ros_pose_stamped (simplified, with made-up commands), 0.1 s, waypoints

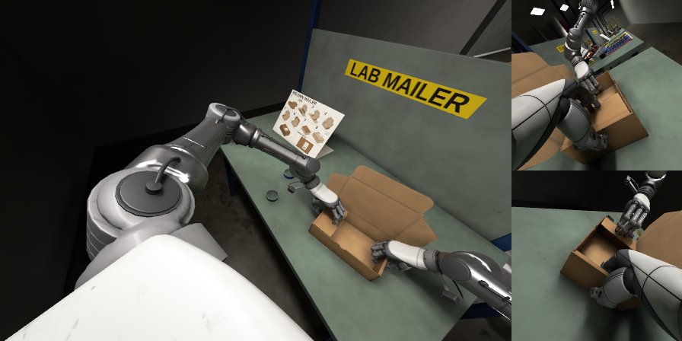R 573 -150 877, 0 0 -100, 5 100 0, 4, tips 18 49 131, 24 68 134, 6 69 134, -11 69 131. L 570 89 928, 1 -29 -96, -4 96 -29, 56, tips 13 -15 134, 25 -88 135, 6 -86 135, -11 -87 131. Base. Camera 115 56 1565, 51 48 -72, 69 -73 0
right_pose: {position: {x: 0.5727, y: -0.1496, z: 0.8766}, orientation: {x: -0.023, y: -1.000, z: -0.001, w: 0.000}}
right_gripper: {position: 0.0037}
right_thumb: {thumb_x: 0.0184, thumb_y: 0.0485, thumb_z: 0.1315}
right_index: {index_x: 0.0240, index_y: 0.0680, index_z: 0.1344}
right_middle: {middle_x: 0.0060, middle_y: 0.0688, middle_z: 0.1338}
right_ring: {ring_x: -0.0108, ring_y: 0.0691, ring_z: 0.1308}
left_pose: {position: {x: 0.5700, y: 0.0895, z: 0.9280}, orientation: {x: -0.022, y: 0.989, z: -0.148, w: 0.000}}
left_gripper: {position: 0.0558}
left_thumb: {thumb_x: 0.0127, thumb_y: -0.0147, thumb_z: 0.1339}
left_index: {index_x: 0.0253, index_y: -0.0875, index_z: 0.1352}
left_middle: {middle_x: 0.0063, middle_y: -0.0859, middle_z: 0.1350}
left_ring: {ring_x: -0.0110, ring_y: -0.0873, ring_z: 0.1313}
base: {forward: 0.0000, left: 0.0000, turn_left: 0.000}

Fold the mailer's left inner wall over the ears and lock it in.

right_pose: {position: {x: 0.5728, y: -0.1496, z: 0.8766}, orientation: {x: -0.026, y: -1.000, z: -0.004, w: 0.000}}
right_gripper: {position: 0.0000}
right_thumb: {thumb_x: 0.0204, thumb_y: 0.0731, thumb_z: 0.1180}
right_index: {index_x: 0.0226, index_y: 0.0512, index_z: 0.1283}
right_middle: {middle_x: 0.0062, middle_y: 0.0612, middle_z: 0.1310}
right_ring: {ring_x: -0.0108, ring_y: 0.0641, ring_z: 0.1295}
left_pose: {position: {x: 0.5705, y: 0.0878, z: 0.8991}, orientation: {x: -0.022, y: 1.000, z: -0.009, w: 0.000}}
left_gripper: {position: 0.0560}
left_thumb: {thumb_x: 0.0132, thumb_y: -0.0146, thumb_z: 0.1339}
left_index: {index_x: 0.0253, index_y: -0.0864, index_z: 0.1351}
left_middle: {middle_x: 0.0066, middle_y: -0.0873, middle_z: 0.1358}
left_ring: {ring_x: -0.0110, ring_y: -0.0874, ring_z: 0.1313}
base: {forward: 0.0001, left: -0.0002, turn_left: 0.001}
